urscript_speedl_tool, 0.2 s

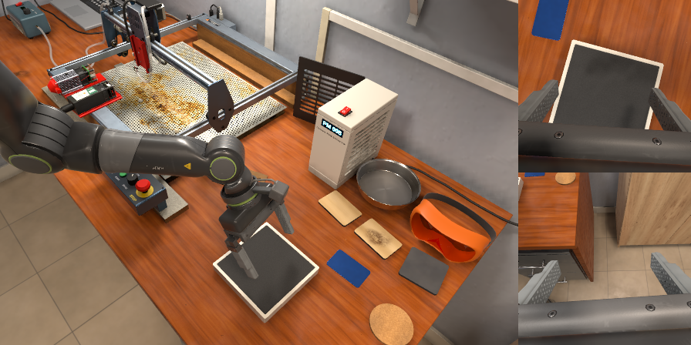R 36 475 -141, 54 68 50, 71 -5 -70, 110. L 33 625 384, 39 87 -29, -59 0 -80, 110. Camera 704, 1 73 68, 100 -2 0

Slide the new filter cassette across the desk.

speedl(in_tool([0.000, 0.000, 0.000, 0.00, 0.00, 0.00]), a=5) # right
rq_move(0) # right
speedl(in_tool([0.012, 0.008, 0.007, -0.02, -0.01, 0.00]), a=5) # left
rq_move(0) # left
